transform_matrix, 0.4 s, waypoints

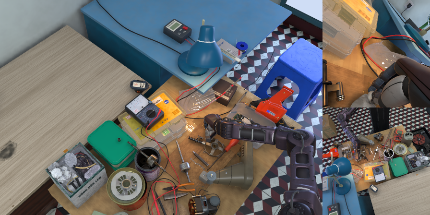R 504 -449 32, 6 -7 -100, 88 -46 9, 0, tips 11 38 102, 17 45 105, 3 46 104, -10 40 102, -24 42 92. Camera 246 240 1244, 33 -44 -84, -76 -65 4
matrix: 0.469 0.881 0.059 0.504 0.883 -0.465 -0.073 -0.449 -0.038 0.086 -0.996 0.032; gripper: 0.000; thumb: 0.011 0.038 0.102; index: 0.017 0.045 0.105; middle: 0.003 0.046 0.104; ring: -0.010 0.040 0.102; little: -0.024 0.042 0.092

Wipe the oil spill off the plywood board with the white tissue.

matrix: 0.469 0.881 0.060 0.510 0.882 -0.465 -0.074 -0.450 -0.038 0.087 -0.995 0.025; gripper: 0.001; thumb: 0.014 0.046 0.098; index: 0.017 0.036 0.102; middle: 0.003 0.044 0.103; little: -0.023 0.042 0.092
